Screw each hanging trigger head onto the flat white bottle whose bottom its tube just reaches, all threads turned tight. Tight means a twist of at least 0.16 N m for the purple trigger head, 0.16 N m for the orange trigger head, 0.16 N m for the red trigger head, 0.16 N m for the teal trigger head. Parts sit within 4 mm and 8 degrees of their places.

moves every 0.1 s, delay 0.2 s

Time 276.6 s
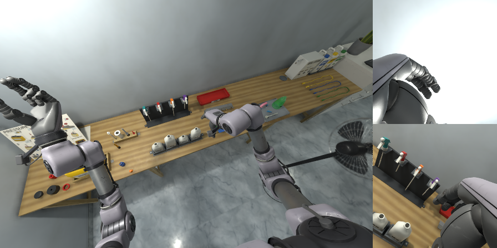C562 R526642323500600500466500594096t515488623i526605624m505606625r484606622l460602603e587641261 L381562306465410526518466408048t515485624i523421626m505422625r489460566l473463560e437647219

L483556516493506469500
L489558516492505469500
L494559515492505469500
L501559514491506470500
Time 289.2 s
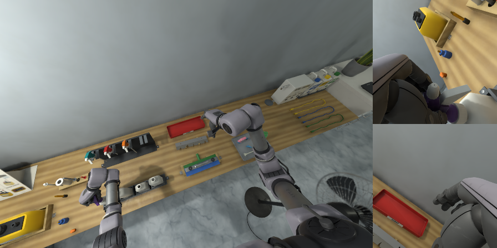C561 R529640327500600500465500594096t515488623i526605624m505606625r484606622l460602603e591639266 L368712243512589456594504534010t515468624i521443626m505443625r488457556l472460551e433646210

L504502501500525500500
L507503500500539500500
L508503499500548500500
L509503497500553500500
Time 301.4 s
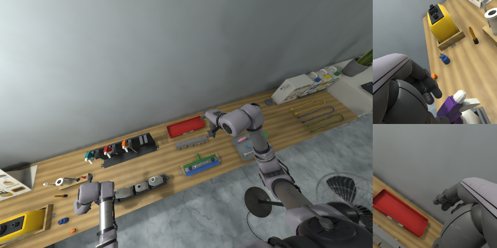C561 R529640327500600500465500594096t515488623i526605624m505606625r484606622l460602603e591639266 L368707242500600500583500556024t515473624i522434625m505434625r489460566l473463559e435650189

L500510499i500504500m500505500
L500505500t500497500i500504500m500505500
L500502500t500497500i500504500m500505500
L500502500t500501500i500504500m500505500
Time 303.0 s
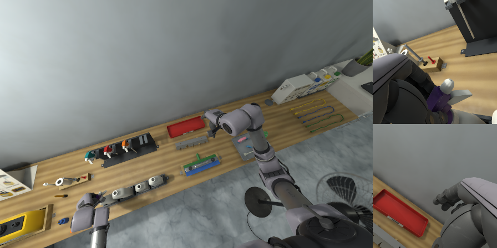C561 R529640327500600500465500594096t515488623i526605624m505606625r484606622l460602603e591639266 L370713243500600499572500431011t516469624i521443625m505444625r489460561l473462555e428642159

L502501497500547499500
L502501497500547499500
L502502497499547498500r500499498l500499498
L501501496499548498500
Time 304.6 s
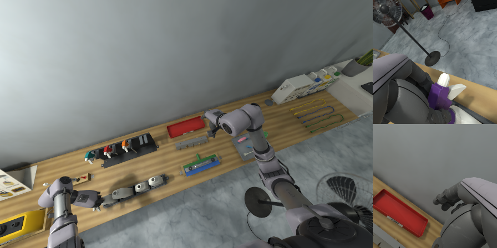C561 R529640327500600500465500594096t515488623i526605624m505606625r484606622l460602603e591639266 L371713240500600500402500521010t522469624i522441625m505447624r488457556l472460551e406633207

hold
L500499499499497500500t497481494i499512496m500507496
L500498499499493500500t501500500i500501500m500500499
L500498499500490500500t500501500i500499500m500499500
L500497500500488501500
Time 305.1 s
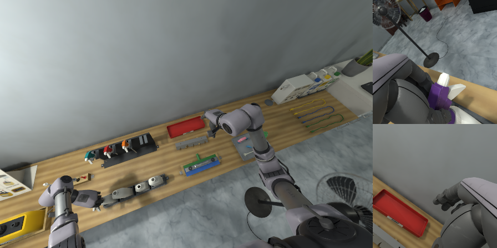C561 R529640327500600500465500594096t515488623i526605624m505606625r484606622l460602603e591639266 L371713240501600500402501518011t521469624i522441626m505446624r488457556l472460551e406633206

L500496500500485500500t499500499i500499499m500498500
L500493500500481500500i500499500
L499484500500479500500t500504500i501495500m500494500r500500501
L500473500501481500500t497507500i501492500m500488500r500502505l500501504
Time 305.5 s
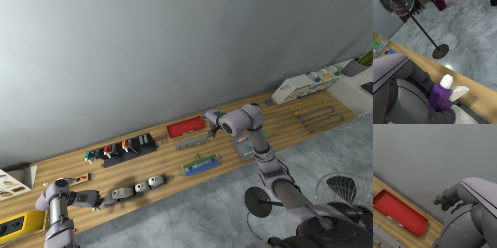C561 R529640327500600500465500594096t515488623i526605624m505606625r484606622l460602603e591638266 L371712240500600500400500499014t522471624i522439625m505445624r488457556l472460551e404633198

L501461506505488501500t495509501i501490500m500485501r500501505l501503505
L502453514509493502500t495510501i501489500m500485501r500501505l501502506
L505455528512497503500t496509501i501490500m500488501r500501506l500501505
L508462542515497503500t498506500l500500504
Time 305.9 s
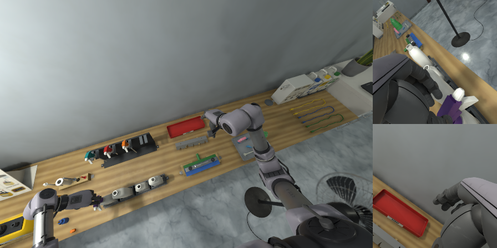C561 R529640327500600500465500594096t515488623i526605624m505606625r484606622l460602603e591639266 L371699241498600503403499477033t518478624i523430625m505431625r488459560l473462555e399628180

L510470552516497504500t499502500r500501504
L509476554516497504500
L509480555516497504500
L508482555516497504500
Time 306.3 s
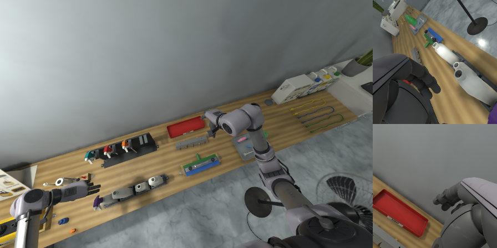C561 R529640327500600500465500594096t515488623i526605624m505606625r484606622l460602603e591639266 L374685259492597522404498472048t516485625i523422625m505422625r489460566l473463559e398627180

L509483555516497505500
L509484555516497505500
L508486550515497504500
L506488541512497503500
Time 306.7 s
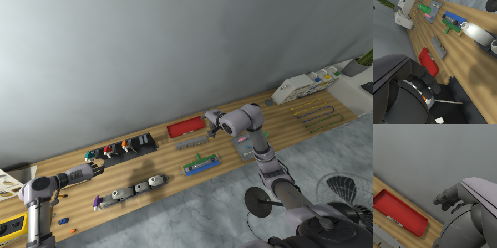C561 R529640327500600500465500594096t515488623i526605624m505606625r484606622l460602603e591639266 L377677283485589543405499468048t516485625i523422625m505422625r489460566l473463559e403633191

L504492525507498503500
hold
hold
hold
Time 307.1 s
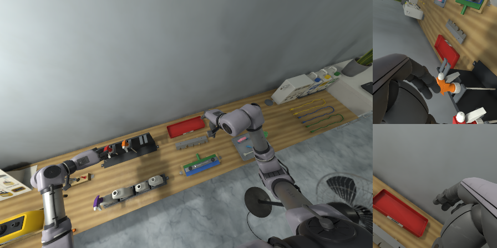C561 R529640327500600500465500594096t515488623i526605624m505606625r484606622l460602603e591639266 L379673298479582554406500465048t516485625i523422625m505422625r489460566l473463559e407635198

hold
hold
L496513508501501499500t499495500i500503500m500504500
L493526517t499494500i500505500m500505500
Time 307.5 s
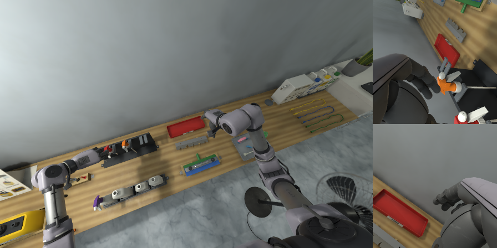C561 R529640327500600500465500594096t515488623i526605624m505606625r484606622l460602603e591639266 L379673298479582554406500465048t516485625i523422625m505422625r489460566l473463559e407635197

L492535525t500494500m500505500
L492536525t500495500i500505500m500505500
L492532522t500495500i500505500m500505500
L494525517t500495500i500505500m500505500
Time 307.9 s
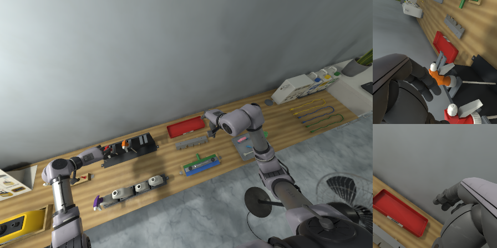C561 R529640327500600500465500594096t515488623i526605624m505606625r484606622l460602603e591639266 L376685306481581555406501466036t515479625i523427625m505428625r489460566l473463559e410634212

L496517511t500495500i500505500m500505500
L498511507t500495500i500505500m500505500
L499505503t500495500i500505500m500505500
L499502501t500495500i500505500m500505500
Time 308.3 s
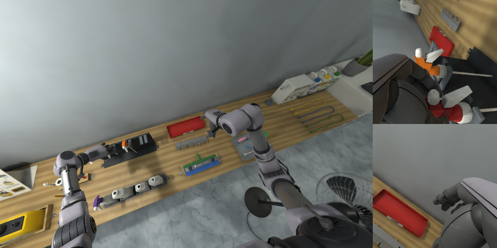C561 R529640327500600500465500594096t515488623i526605624m505606625r484606622l460602603e591639266 L374693311481581555406501466024t515473625i522433625m505434625r489460566l473463559e411630222

Lt500495500i500505500m500505500
L500501500t500494500i500505500m500505500
Lt500496500i499505500m500503500
Lt500497499i500501500m500502499
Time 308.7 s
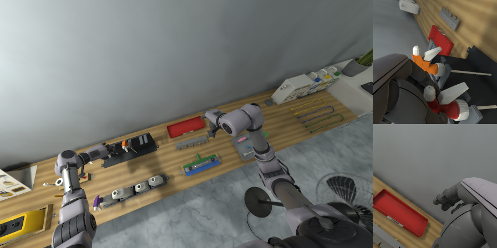C561 R529640327500600500465500594096t515488623i526605624m505606625r484606622l460602603e591639266 L374694312481581555406501466014t515468625i522439626m505439626r489460566l473463559e411629223

L500500500t502483494i499507497m500508496r500500499l500500499
L500496499t504469486i499514494m500514492r500500497l500500497
L501492497t505461480i498519492m500519490
L505491486r500500497
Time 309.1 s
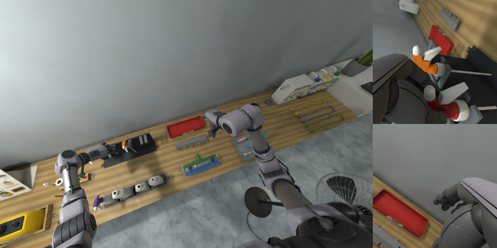C561 R529640327500600500465500594096t515488623i526605624m505606625r484606622l460602603e591639266 L374693312481581555406501466011t515466624i522440625m505440625r489460565l473462558e411630223

L509493473i498520491r500500497l500500498
L514495460500497500500l500500498
L517495456500491500500r500500497l500500498
L521496455500477500500r500499497l500499498
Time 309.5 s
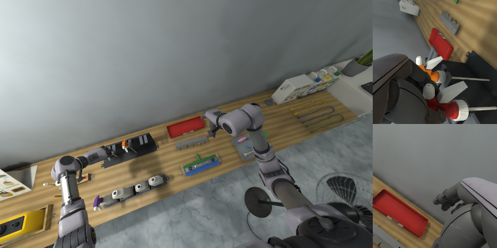C561 R529640327500600500465500594096t515488623i526605624m505606625r484606622l460602603e591639266 L377690302479581554407500464010t514465624i522440625m505440625r489460561l473462555e412636207

L523496460500463500500
L521496469501461499500t506464481r500499498l500499498
L515495480502467499500
L505496490501481500500r500499498l500499498
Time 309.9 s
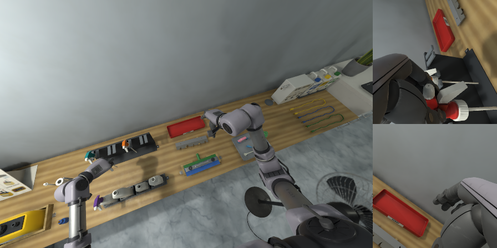C561 R529640327500600500465500594096t515488623i526605624m505606625r484606622l460602603e591638266 L385688285459582540429500429010t514465624i522440625m505440625r488459558l473462553e422644179

L502498497501492501500
L499500500
hold
hold
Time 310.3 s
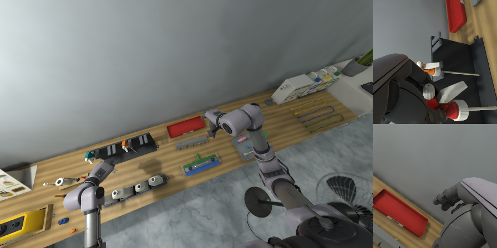C561 R529640327500600500465500594096t515488623i526605624m505606625r484606622l460602603e591639266 L386687283453581534443501418010t515465624i522440625m505440625r488458556l472461551e429647176

B498491500
B495476500
B493460499
B491450499
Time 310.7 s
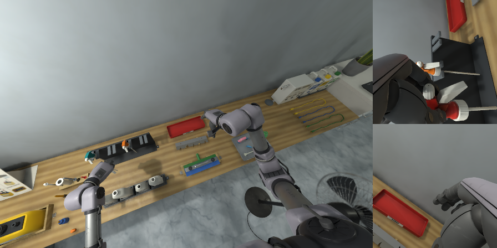C561 R531640327500600500465500594096t515488623i526605624m505606625r484606622l460602603e595639267 L388687283452581534443501418010t515465624i522440625m505440625r488458556l472461551e432647176

B491448499
B491454500
B494469500
B497486500
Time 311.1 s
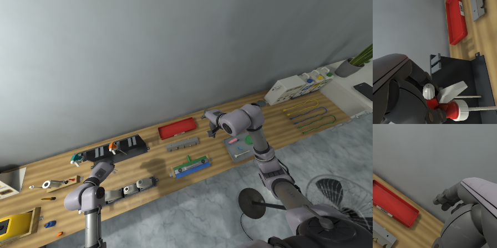C561 R533640325500600500465500594096t515488623i526605624m505606625r484606622l460602603e595639264 L391688281453581534443501418010t515465624i522440625m505440625r488458556l472461551e433648174

hold
hold
hold
hold
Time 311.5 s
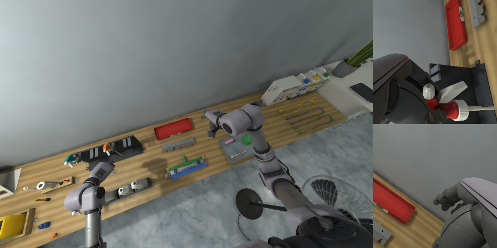C561 R527642330500600500465500594096t515488623i526605624m505606625r484606622l460602603e589641270 L384690286452581534443501418010t515465624i522440625m505440625r488458556l472461551e427649179

hold
hold
L503502495500487499500
L506505489501473499500
L512507482501460499500
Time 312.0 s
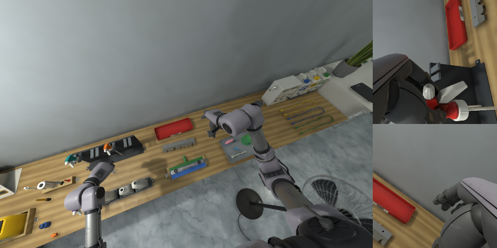C561 R527642331500600500465500594096t515488623i526605624m505606625r484606622l460602603e590641270 L384690286452581534443501418010t515465624i522440625m505440625r488458556l472461551e429650179

L512506478501455499500
L514505472501450499500
L515504466500449500500
L515503463499451501500
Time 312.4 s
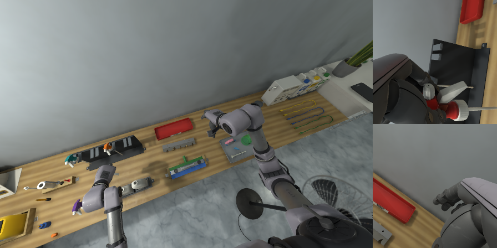C561 R528642331500600500465500594096t515488623i526605624m505606625r484606622l460602603e590641270 L388692277444583505496503400010t515465624i522440625m505440625r488458556l472461551e454655182

L512502467499459501500
L508500477500471501500
L504500489
hold
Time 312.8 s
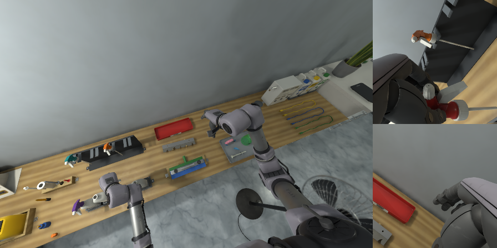C561 R527642331500600500465500594096t515488623i526605624m505606625r484606622l460602603e590641270 L394694262452583471555502417010t515465624i522440625m505440625r488458556l472461551e468654186

hold
hold
L499504500499499501500
L499509499498499501500
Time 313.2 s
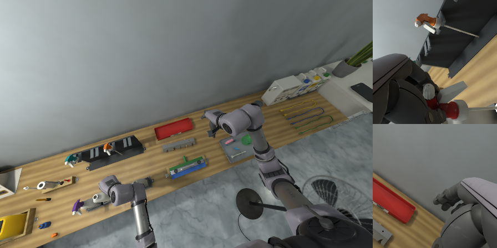C561 R527642331500600500465500594096t515488623i526605624m505606625r484606622l460602603e590641270 L394694261454583468560503420010t515465624i522440625m505440625r488458556l472461551e469654186

L499517499499497501500
L499524500500494500500
L498529502500484500500
L496530504500473500500
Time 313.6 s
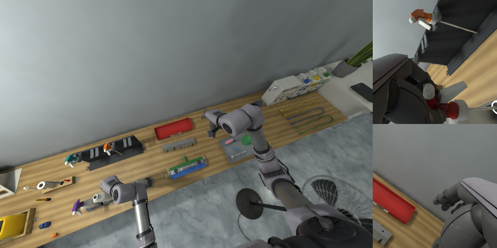C561 R527642330500600500465500594096t515488623i526605624m505606625r484606622l460602603e590641270 L394700260454582465564502423010t515465624i522440625m505440625r488458556l472461551e467655187

L495524505500464500500
L494517504500460500500
L494511503500462500500
L495507502500468500500
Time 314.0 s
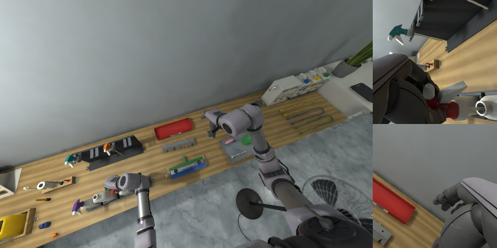C561 R527642331500600500465500594096t515488623i526605624m505606625r484606622l460602603e590641270 L393710261475582448591502459010t515465624i522440625m505440625r488458556l472461551e461654204

L497503501500481500500
L499501500
hold
hold
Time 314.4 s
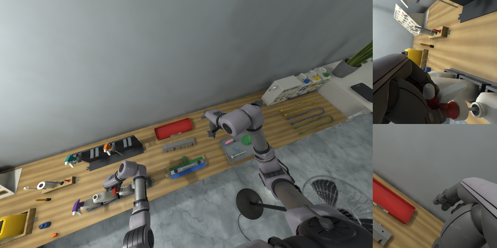C561 R527642331500600500465500594096t515488623i526605624m505606625r484606622l460602603e590641270 L392712261491582443599503489010t515465624i522440625m505440625r488458556l472461551e455652215

L500509500
L501517500500500499500
L501517500
L499512501500497499500
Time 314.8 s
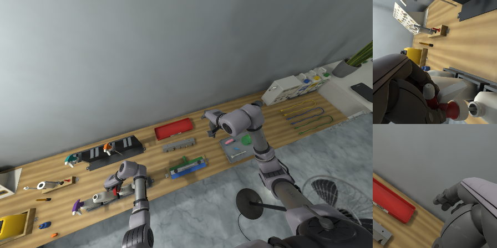C561 R527642330500600500465500594096t515488623i526605624m505606625r484606622l460602603e590641270 L392716261492582443599502488010t515465624i522440625m505440625r488458556l472461551e455652216

L498509500500488500500
L496506501500479500500
L495505500500472500500
L496506498500471500500t508464482m500520490r500499499l500499499
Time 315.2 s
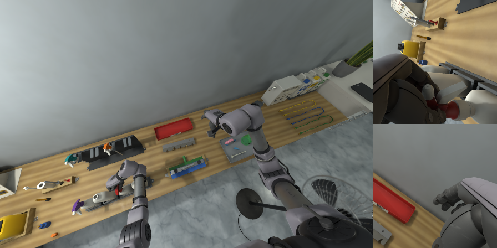C561 R527642331500600500465500594096t515488623i526605624m505606625r484606622l460602603e590641270 L392719262500582442600502504010t514465624i522440625m505440625r488458556l472461551e450649223

L497505498500480500500
L499504501
L501504500
hold
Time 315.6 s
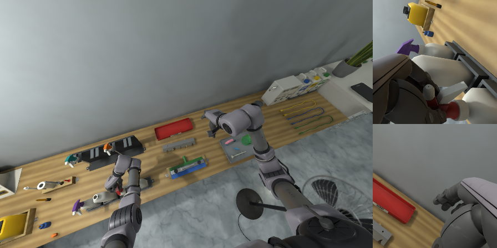C561 R527642331500600500465500594096t515488623i526605624m505606625r484606622l460602603e590641270 L391721261516582445595502531010t515466624i522441625m505441625r488457555l472460550e443643233

hold
L503504500500512500500
L505504500500525500500
L509504498500539499500
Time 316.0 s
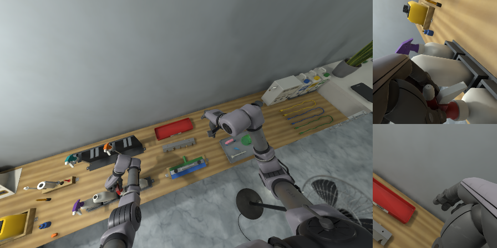C561 R527642331500600500465500594096t515488623i526605624m505606625r484606622l460602603e590641270 L391721262513582444596502526010t515466624i522441625m505441625r488457555l472460550e444644232

L510504497500548499500
L511504495500553500500
L510504494501555500500
L509504492501555500500
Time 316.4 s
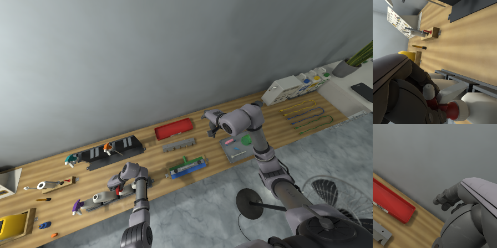C561 R527642331500600500465500594096t515488623i526605624m505606625r484606622l460602603e590641270 L392722262479582446594501466010t515466624i522441625m505441625r488457555l472460550e457653210

L508504491501556500500
L506504490500555500500
L505504489500554500500
L503504490501546499500
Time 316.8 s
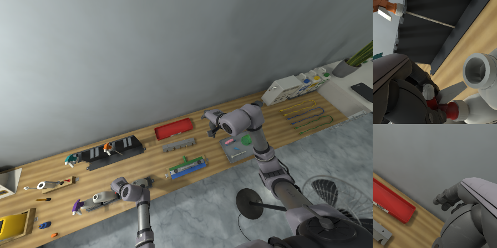C561 R527642331500600500465500594096t515488623i526605624m505606625r484606622l460602603e590641270 L394722260448582475544501410010t515466624i522441625m505441625r488457555l472460550e462655182

L501503491501537499500
L500503493501532500500
L500504494500530500500
L499504494500529500500
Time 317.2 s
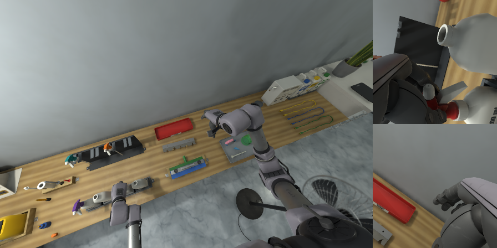C561 R527642331500600500465500594096t515488623i526605624m505606625r484606622l460602603e590641270 L394722259443582507490502401010t515466624i522440625m505441625r488457555l472460550e456652168

L499504494500531500500
L498504494500532500500
L497504494499534499500
L497504494499537499500
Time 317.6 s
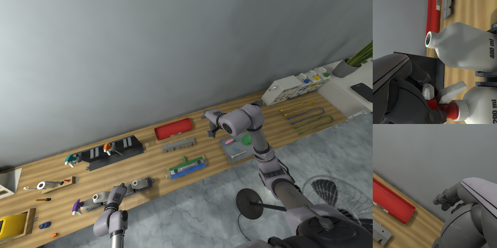C561 R527642330500600500465500594096t515488623i526605624m505606625r484606622l460602603e590641270 L394722258450582530451501413010t515466624i522440625m505441625r488457555l472460550e441648160

L496504494500540499500
L495504495500540499500
L495503497500537499500
L497503498500525499500
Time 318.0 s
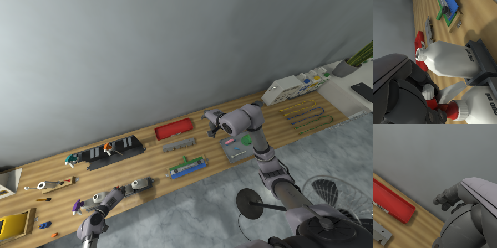C561 R527642331500600500465500594096t515488623i526605624m505606625r484606622l460602603e590641270 L393722257471582550414501449010t515466624i522440625m505441625r488457555l472460550e420641162

hold
hold
hold
L501502500t505470487i499516494m500515493
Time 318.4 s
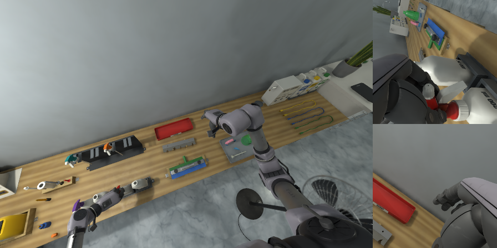C561 R527642330500600500465500594096t515488623i526605624m505606625r484606622l460602603e590641270 L393722256483582555405502468010t515466624i522440625m505441625r488457555l472460550e415640167

Lt502488496i499506498m500506497
L501501500497501499500t500501500i500499500m500501500
L501498502494501498500m500499500
L500492505487500496500
L499485508480498494500t500500499i500499500m500499500
